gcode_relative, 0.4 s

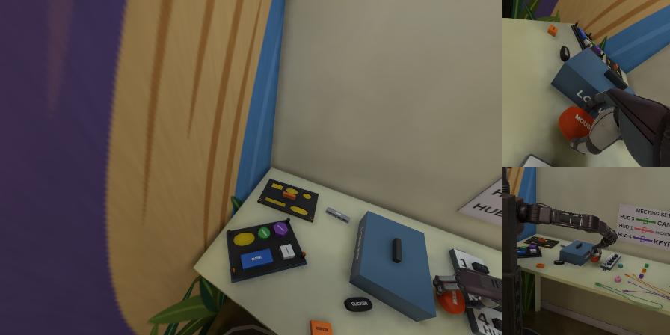R 400 -476 830, 0 0 -100, 34 94 0, 44, tips 12 12 104, 20 68 106, 6 68 105, -8 34 49, -18 33 44. Base. Camera 132 20 1395, 73 21 -65, 28 -96 0

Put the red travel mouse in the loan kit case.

G91 G1 X0.5 Y39.8 Z72.0 A-0.1 B0.0 C-4.8 S28.5
